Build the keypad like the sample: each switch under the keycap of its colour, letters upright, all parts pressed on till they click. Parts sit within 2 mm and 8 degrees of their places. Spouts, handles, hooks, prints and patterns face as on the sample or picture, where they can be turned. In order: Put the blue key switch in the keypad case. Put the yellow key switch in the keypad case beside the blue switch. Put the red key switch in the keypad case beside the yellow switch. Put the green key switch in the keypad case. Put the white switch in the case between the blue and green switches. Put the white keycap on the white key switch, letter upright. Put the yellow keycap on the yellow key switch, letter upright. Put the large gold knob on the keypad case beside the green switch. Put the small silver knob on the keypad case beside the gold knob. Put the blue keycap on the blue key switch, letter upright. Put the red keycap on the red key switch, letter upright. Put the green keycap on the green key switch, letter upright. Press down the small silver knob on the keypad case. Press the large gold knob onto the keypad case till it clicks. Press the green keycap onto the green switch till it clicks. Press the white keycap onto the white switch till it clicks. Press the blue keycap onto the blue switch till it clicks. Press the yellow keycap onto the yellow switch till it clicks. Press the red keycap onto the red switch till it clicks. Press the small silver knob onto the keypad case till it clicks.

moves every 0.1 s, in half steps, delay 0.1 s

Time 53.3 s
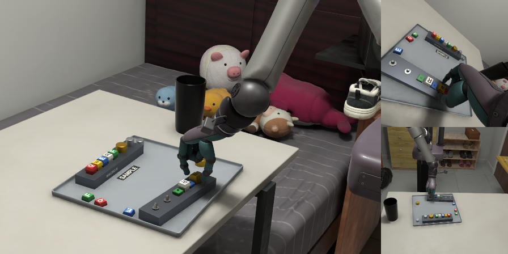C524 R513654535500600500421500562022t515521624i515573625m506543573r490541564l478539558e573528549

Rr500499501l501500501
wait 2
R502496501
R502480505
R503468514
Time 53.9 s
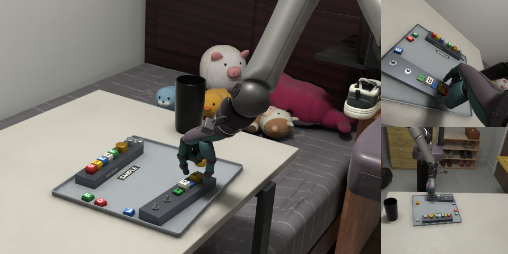C524 R513654535500600500421500562024t515520624i515574625m506543574r491540566l479539559e574527549

R509472550e539474504
R514488588e549488522
R517504621e555504537
R519516633500498500500e551516542
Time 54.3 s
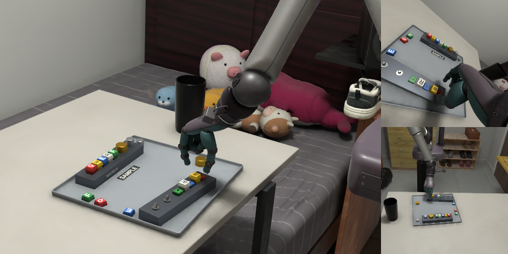C524 R514651544500600500421500562024t515520624i515574625m506543574r491540566l479539559e581524551

R519528628
R519540611
R514546573
R508544537
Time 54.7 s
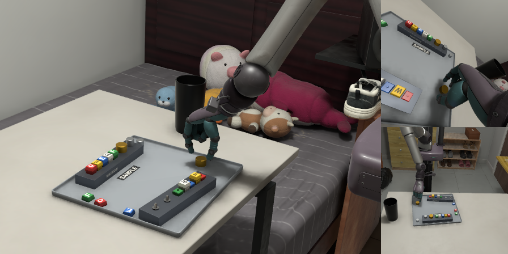C524 R517656565500600500421500561024t515520624i515574625m506543574r491540566l479539559e586530559

R504530512
hold
hold
hold
